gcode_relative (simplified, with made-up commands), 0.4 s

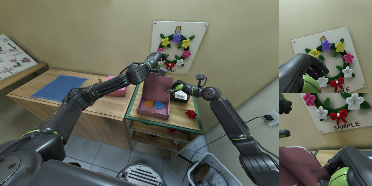R 557 -54 948, -10 86 -50, 99 10 -2, 2, tips 16 32 124, 21 49 125, 5 49 124, -12 52 120, -28 49 110. L 593 -6 1089, 61 -49 -62, -71 0 -70, 45, tips 15 -17 124, 21 -77 125, 4 -77 125, -13 -77 122, -28 -79 109. Base. Camera 102 18 1345, 69 16 -71, 22 -97 0

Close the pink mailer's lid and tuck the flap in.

T1 G91 G1 X0.0 Y0.0 Z0.0 A0.0 B0.0 C0.0 S0.0
T1 M100 (thumb) 0.0 5.7 -3.5
T1 M100 (index) -0.5 -1.6 -1.5
T1 M100 (middle) -0.2 -0.8 -0.9
T2 G91 G1 X-7.3 Y-0.8 Z-11.0 A0.3 B-0.9 C-2.5 S45.4
